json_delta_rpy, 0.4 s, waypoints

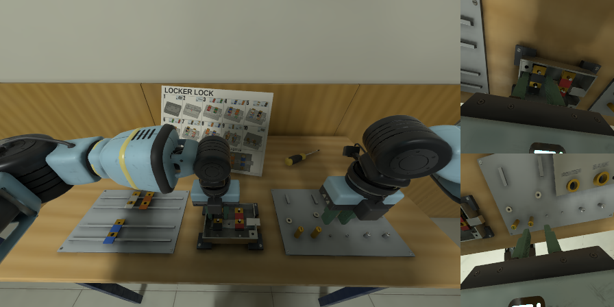R 383 -241 103, 0 0 -100, 1 -100 0, 29. L 432 35 34, -1 0 -100, -1 -100 0, 33. Base. Head 0 40. Camera 208 0 444, 77 0 -64, 0 -100 0

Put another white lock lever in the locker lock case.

{"left": {"position": {"x": 0.0, "y": 0.0, "z": 9.5}, "grip": 0.27}, "base": {"forward": -0.1, "left": -0.1, "turn_left": 0.0}}
